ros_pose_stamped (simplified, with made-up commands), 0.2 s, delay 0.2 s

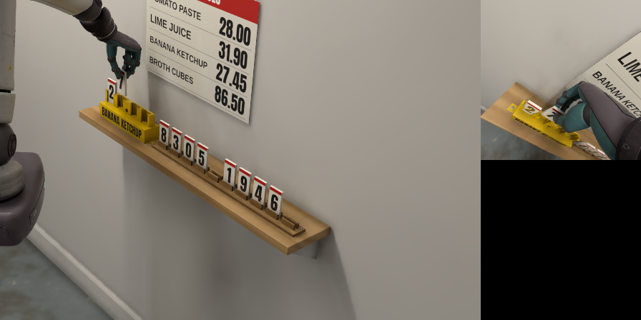R 304 517 998, 3 0 -100, 79 62 2, 4, tips 16 35 124, 24 55 125, 6 54 125, -10 41 64, -21 39 58. Camera 409 -1344 1737, 11 88 -47, 99 -8 8
pose: {position: {x: 0.3039, y: 0.5170, z: 0.9984}, orientation: {x: 0.438, y: 0.899, z: 0.005, w: 0.012}}
gripper: {position: 0.0042}
thumb: {thumb_x: 0.0156, thumb_y: 0.0352, thumb_z: 0.1241}
index: {index_x: 0.0239, index_y: 0.0547, index_z: 0.1250}
middle: {middle_x: 0.0064, middle_y: 0.0542, middle_z: 0.1251}
ring: {ring_x: -0.0099, ring_y: 0.0407, ring_z: 0.0642}
little: {little_x: -0.0214, little_y: 0.0394, little_z: 0.0579}

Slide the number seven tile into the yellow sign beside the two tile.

pose: {position: {x: 0.3058, y: 0.5173, z: 0.9919}, orientation: {x: 0.430, y: 0.903, z: -0.001, w: 0.004}}
gripper: {position: 0.0015}
thumb: {thumb_x: 0.0151, thumb_y: 0.0370, thumb_z: 0.1236}
index: {index_x: 0.0236, index_y: 0.0540, index_z: 0.1245}
middle: {middle_x: 0.0063, middle_y: 0.0534, middle_z: 0.1246}
ring: {ring_x: -0.0099, ring_y: 0.0408, ring_z: 0.0640}
little: {little_x: -0.0212, little_y: 0.0393, little_z: 0.0578}
